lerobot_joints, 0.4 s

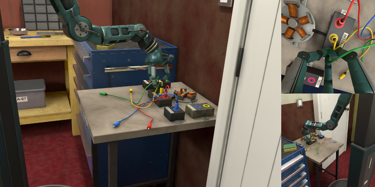R joints -28 18 73 -30 -54 -150, 525 157 859, 10 -16 -98, -99 -8 -9, 7, tips 0 -12 151, 11 6 151, -11 6 151. Torso joints 791. Base. Camera 338 -949 1246, 9 93 -36, 100 -9 3
{"j1.pos": -28.2, "j2.pos": 17.9, "j3.pos": 72.8, "j4.pos": -29.9, "j5.pos": -53.8, "j6.pos": -149.8, "grip.pos": 5, "thumb_x.pos": 0.0, "thumb_y.pos": -11.7, "thumb_z.pos": 151.0, "index_x.pos": 10.6, "index_y.pos": 6.1, "index_z.pos": 150.7, "middle_x.pos": -10.5, "middle_y.pos": 6.1, "middle_z.pos": 151.4, "t1.pos": 790.6, "forward.pos": 0.0, "left.pos": 0.0, "turn_left.pos": 0.0}

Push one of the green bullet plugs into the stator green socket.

{"j1.pos": -28.2, "j2.pos": 18.5, "j3.pos": 68.1, "j4.pos": -31.2, "j5.pos": -50.6, "j6.pos": -147.5, "grip.pos": 22, "thumb_x.pos": 0.0, "thumb_y.pos": 17.4, "thumb_z.pos": 130.0, "index_x.pos": -24.4, "index_y.pos": -13.9, "index_z.pos": 118.6, "middle_x.pos": 25.5, "middle_y.pos": -14.9, "middle_z.pos": 117.4, "t1.pos": 790.2, "forward.pos": 0.0, "left.pos": 0.0, "turn_left.pos": 0.0}
